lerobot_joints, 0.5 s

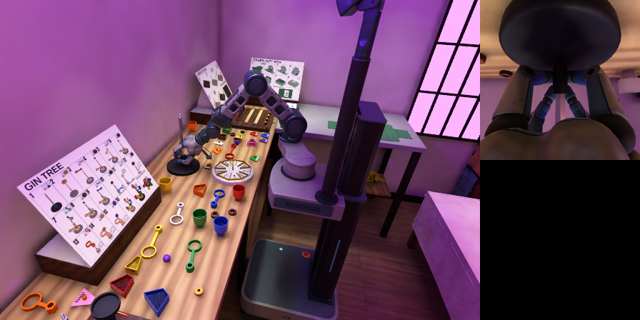R joints 69 -88 39 110 14 -12 -28, 662 -49 59, 71 0 -70, 50 70 51, 19, tips 0 -21 156, 22 0 156, 0 16 153, -16 0 153. Torso joints 592. Base. Camera 90 1104 802, 18 -84 -51, -97 -24 4
{"j1.pos": 68.9, "j2.pos": -88.0, "j3.pos": 38.5, "j4.pos": 110.1, "j5.pos": 13.7, "j6.pos": -12.3, "j7.pos": -28.2, "grip.pos": 12, "thumb_x.pos": 0.0, "thumb_y.pos": -21.5, "thumb_z.pos": 155.9, "index_x.pos": 21.9, "index_y.pos": 0.0, "index_z.pos": 156.2, "middle_x.pos": 0.0, "middle_y.pos": 16.1, "middle_z.pos": 153.4, "ring_x.pos": -16.5, "ring_y.pos": 0.0, "ring_z.pos": 153.4, "t1.pos": 591.9, "forward.pos": 0.0, "left.pos": 0.0, "turn_left.pos": 0.0}

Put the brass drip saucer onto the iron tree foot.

{"j1.pos": 69.1, "j2.pos": -88.4, "j3.pos": 38.0, "j4.pos": 110.8, "j5.pos": 13.7, "j6.pos": -12.0, "j7.pos": -28.1, "grip.pos": 41, "thumb_x.pos": 0.0, "thumb_y.pos": -42.8, "thumb_z.pos": 157.2, "index_x.pos": 43.6, "index_y.pos": 0.0, "index_z.pos": 157.5, "middle_x.pos": 0.0, "middle_y.pos": 41.1, "middle_z.pos": 157.4, "ring_x.pos": -41.8, "ring_y.pos": 0.0, "ring_z.pos": 157.0, "t1.pos": 591.8, "forward.pos": 0.0, "left.pos": 0.0, "turn_left.pos": 0.0}
